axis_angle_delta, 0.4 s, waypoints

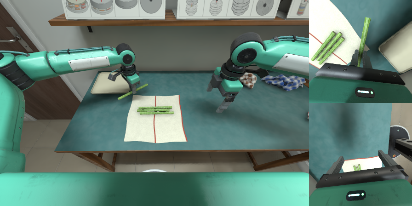R 446 -258 944, 0 0 -100, -100 -1 0, 110. L 582 120 862, 1 -1 -100, 79 62 0, 14. Base. Head 0 50. Camera 132 -1 1294, 64 0 -77, 0 -100 0

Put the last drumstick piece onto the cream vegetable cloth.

right position: 0.0 0.0 0.0
left position: -6.4 -8.5 -0.5; rotation: 0.00 0.00 -1.00 27.5; gripper: 1.1
base: 0.0 0.0 0.0
head: 0.0 -0.1
